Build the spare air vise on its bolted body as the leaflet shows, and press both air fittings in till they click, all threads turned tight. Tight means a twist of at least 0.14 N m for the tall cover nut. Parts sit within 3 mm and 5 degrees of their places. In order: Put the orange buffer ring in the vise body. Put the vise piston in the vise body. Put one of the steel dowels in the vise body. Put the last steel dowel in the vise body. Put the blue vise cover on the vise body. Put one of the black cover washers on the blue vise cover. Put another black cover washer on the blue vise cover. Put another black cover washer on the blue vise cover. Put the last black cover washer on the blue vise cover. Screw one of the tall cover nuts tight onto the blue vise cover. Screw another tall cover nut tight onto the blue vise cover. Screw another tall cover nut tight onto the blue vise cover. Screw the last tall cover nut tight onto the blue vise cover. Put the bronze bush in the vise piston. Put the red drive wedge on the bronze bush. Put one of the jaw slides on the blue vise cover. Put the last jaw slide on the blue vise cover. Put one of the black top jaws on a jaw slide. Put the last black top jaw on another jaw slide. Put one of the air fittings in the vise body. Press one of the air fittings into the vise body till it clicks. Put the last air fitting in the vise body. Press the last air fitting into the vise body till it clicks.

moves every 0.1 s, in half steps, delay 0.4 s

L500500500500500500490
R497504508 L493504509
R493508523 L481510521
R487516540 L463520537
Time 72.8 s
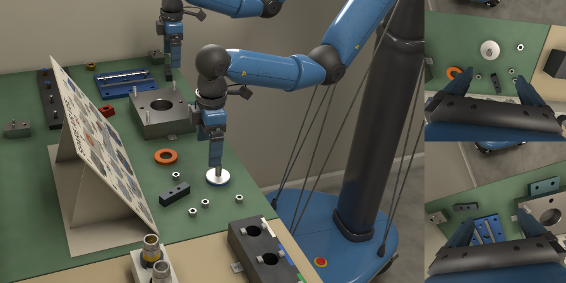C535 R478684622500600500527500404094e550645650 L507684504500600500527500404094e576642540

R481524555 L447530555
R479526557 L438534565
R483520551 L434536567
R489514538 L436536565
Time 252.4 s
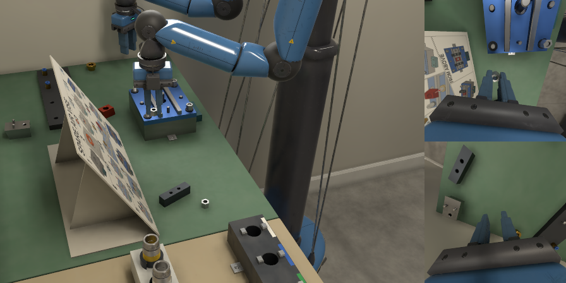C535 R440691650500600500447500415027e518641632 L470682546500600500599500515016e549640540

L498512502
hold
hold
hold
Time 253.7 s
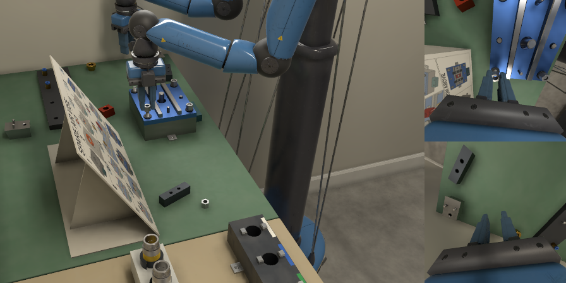C535 R440691650500600500447500415027e518641632 L465687557500600500596500526016e543639542

L500506500
hold
hold
L500502500500548502500
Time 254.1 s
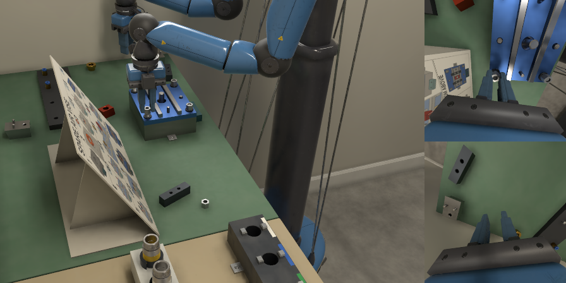C535 R441691650500600500447500415027e518641632 L465689557500600500596500526016e543639542

L498502500500596502500
L498502500500610500500
L498502500500612500500
L500502500500614500500
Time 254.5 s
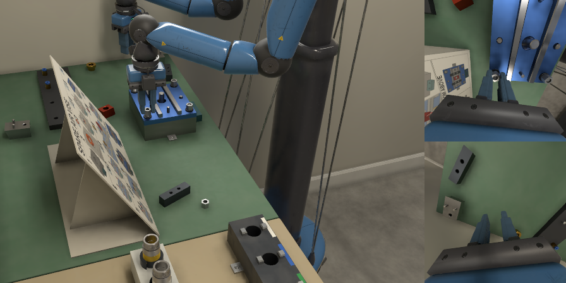C535 R441691650500600500447500415027e518641632 L465690557500600500596500526016e543639542

L500502500500614500500
L500502500500614500500
L500502500500614500500
L500502500500614500500
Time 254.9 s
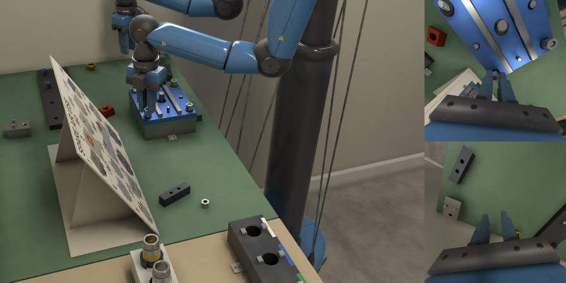C535 R441691650500600500447500415027e518641632 L465690557500600500587500451016e543639542

L498502500500614500500
L500502500500614500500
L500502500500612502500
L500502500500612500500
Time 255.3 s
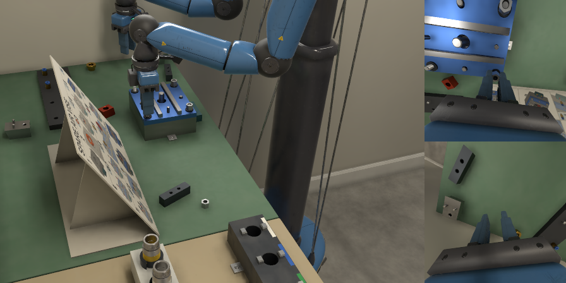C535 R441691650500600500447500415027e518641632 L465690557500600500519500402016e543640542

L500500500500612500500
L500500500500612500500
L500500500500614500500
L500500500500614500500
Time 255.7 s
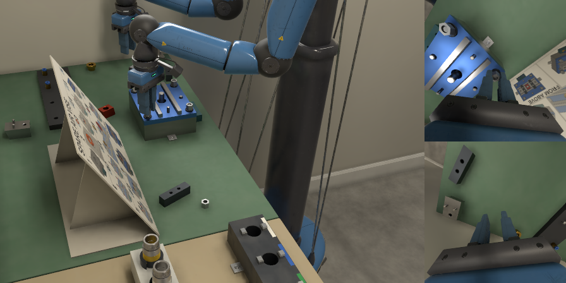C535 R441691650500600500447500415027e518641632 L465690557500600500438500422016e544640542

L500500500500612500500
L500500500500612500500
L500500500500612500500
L500500500500612500500
